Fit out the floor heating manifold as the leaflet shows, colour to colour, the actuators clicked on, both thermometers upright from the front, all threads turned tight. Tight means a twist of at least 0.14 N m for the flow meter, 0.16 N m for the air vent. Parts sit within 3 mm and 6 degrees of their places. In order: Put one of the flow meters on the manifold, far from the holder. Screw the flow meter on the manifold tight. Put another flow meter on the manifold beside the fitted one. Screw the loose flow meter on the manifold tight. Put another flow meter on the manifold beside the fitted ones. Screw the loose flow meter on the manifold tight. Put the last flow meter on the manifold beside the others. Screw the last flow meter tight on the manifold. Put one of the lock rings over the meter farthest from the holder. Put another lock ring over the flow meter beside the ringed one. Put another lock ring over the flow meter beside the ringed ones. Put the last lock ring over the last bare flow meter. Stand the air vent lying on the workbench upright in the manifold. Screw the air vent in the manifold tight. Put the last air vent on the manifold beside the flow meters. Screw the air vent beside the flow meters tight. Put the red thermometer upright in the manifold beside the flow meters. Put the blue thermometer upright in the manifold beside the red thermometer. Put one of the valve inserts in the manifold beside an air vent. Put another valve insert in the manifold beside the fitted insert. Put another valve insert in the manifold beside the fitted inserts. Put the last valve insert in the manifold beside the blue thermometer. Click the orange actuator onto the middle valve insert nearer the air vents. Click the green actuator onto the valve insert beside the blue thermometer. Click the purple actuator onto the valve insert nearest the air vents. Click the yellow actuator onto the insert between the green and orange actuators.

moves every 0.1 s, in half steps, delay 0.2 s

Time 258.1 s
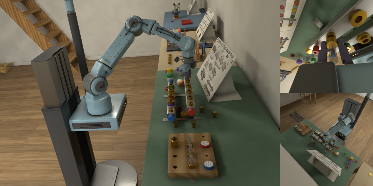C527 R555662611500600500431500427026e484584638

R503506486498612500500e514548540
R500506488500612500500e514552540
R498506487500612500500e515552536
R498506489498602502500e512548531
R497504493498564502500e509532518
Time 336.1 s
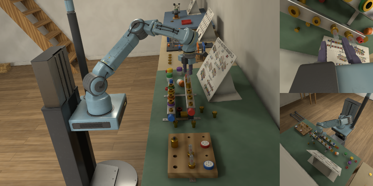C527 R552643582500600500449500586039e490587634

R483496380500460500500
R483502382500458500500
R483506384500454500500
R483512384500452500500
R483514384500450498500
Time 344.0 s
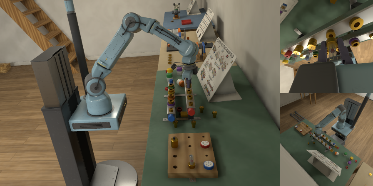C527 R551659578500600500464500407026e484573606

R500506500498500500500
hold
R500504500500500500500
R500504498500508500500
R505504497500548500500
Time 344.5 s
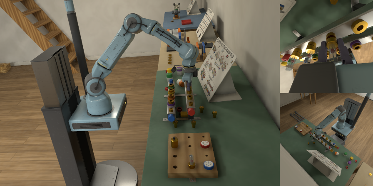C527 R551662578500600500464500407026e485574606

R507504493500592500500
R508504491500610500500e520526541
R506504489500616500500
R505504487498618502500
R503504486500616502500
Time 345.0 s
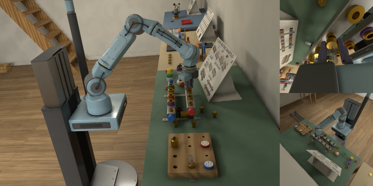C527 R552662576500600500420500440026e487577612

R498504487500614500500
R496504487498616500500
R494504489500616502500e522542543
R492504490500616502500
R491504492498616500500
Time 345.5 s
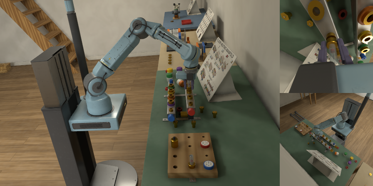C527 R552662573501600500410500544026e492585621

R491504494498608500500
R495504497500568500500
hold
hold
hold
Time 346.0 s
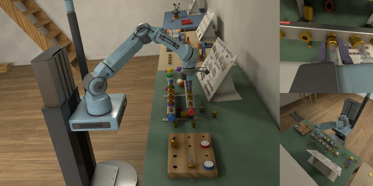C527 R550662571500600500482500598026e497595631

R502504498500502500510
hold
hold
hold
R502498500498488500500
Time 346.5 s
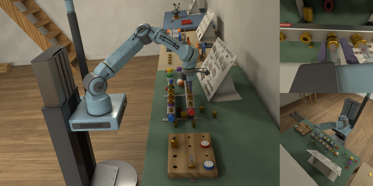C527 R550663571500600500485500599036e497595631

R505496497500470500500
R509496498500442500500
R512498502500410500500e489470471
R512498511500392500500
R512500513500384500500
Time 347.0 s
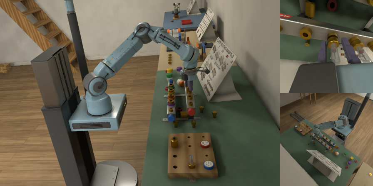C527 R551662571500600500461500592036e496592628

R507500514500386500500
R505500517500386500500
R501498516500386500500
R497498516502386500500e482472468
R493500515502384500500e482474470
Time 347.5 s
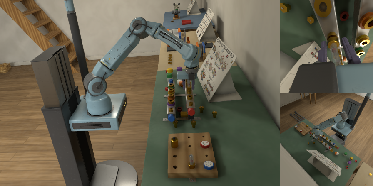C527 R553662574500600500400500509036e491582618

R491502515500384500500
R487500512500386500500
R486498509500384500500
R485498505500384498500
R483500503502386498500
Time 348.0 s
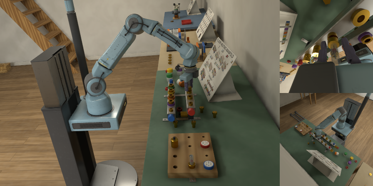C527 R551662578500600500447500415036e486575609

R482500496502386500500
R483500493500386500500e484488466
R485500491500386498500e486490469
R490500490500386498500
R493500486500392500500
